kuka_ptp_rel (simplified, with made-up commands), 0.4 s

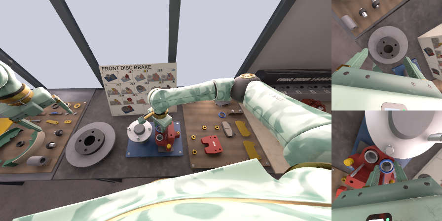R joints 74 21 -96 101 100 -93 -15, 385 -39 75, -5 5 -100, 82 57 -1, 39. L joints 118 66 -122 107 124 -93 100, 431 367 224, -1 0 -100, 57 -82 0, 100. Torso joints 395. Base. Head -12 54. Camera 119 -15 594, 57 -12 -81, -21 -98 0

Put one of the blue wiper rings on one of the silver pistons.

R: PTP_REL {A1 1.07, A2 -1.52, A3 -1.64, A4 0.35, A5 -0.89, A6 -2.01, A7 3.52}
R: GRIP(0.5)
